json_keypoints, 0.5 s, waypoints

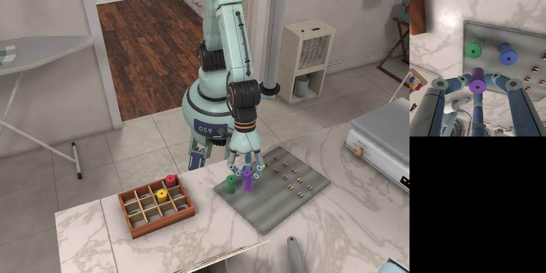R 427 217 105, 24 14 -96, -57 82 -2, 26, tips 0 -21 146, 18 10 146, -18 12 147. Base. Camera 1156 312 882, -72 -22 -65, -28 96 -2
{"arm": {"points": [399.1, 200.7, 220.8, 440.2, 198.4, 105.8, 414.4, 236.0, 104.8], "thumb": [0.0, -20.5, 146.4], "index": [17.8, 9.6, 146.1], "middle": [-18.4, 11.6, 146.6]}, "base": [0.0, 0.0, 0.000]}

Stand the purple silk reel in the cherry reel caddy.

{"arm": {"points": [408.1, 125.4, 226.8, 476.8, 133.1, 127.5, 460.8, 158.8, 123.1], "thumb": [0.0, 0.5, 135.4], "index": [-7.4, -3.2, 131.0], "middle": [6.5, -5.6, 130.6]}, "base": [-0.5, 0.0, 0.000]}
